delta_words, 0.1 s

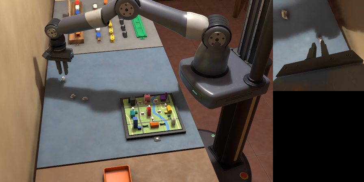R -347 865 1170, 1 100 -1, -99 1 16, 18. Base. Camera 1768, 0 64 76, 100 1 0

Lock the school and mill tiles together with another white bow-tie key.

R left 8 down 26 away 4 tipaway 1 B500500500
